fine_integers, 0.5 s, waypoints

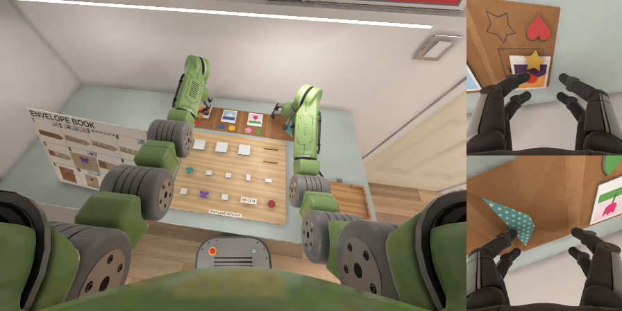R 678 -244 34, 45 2 -89, 40 89 22, 86, tips 18 -51 147, 18 51 146, -18 51 146, -18 -51 147. L 752 167 46, 27 16 -95, 12 97 20, 45, tips 18 31 147, 18 -31 147, -18 -31 147, -18 30 147. Base. Head 0 60. Camera 100 0 691, 50 0 -87, 0 -100 0
67779,-24422,3385,6306,26156,1785,8636,1831,-5090,14676,1842,5145,14641,-1842,5066,14634,-1842,-5085,14664,75190,16708,4632,2125,28589,2604,4543,1819,3064,14683,1842,-3079,14662,-1842,-3052,14670,-1842,3045,14682,0,0,0,-10,10496

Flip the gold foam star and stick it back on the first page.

67766,-24442,3027,6284,26147,1893,8730,1942,-5209,14719,1842,5154,14644,-1842,5067,14631,-1842,-5092,14655,75611,16558,4003,2050,28255,2497,4496,1818,3073,14680,1842,-3017,14665,-1842,-3033,14665,-1842,3029,14677,1,9,-1,-7,10481
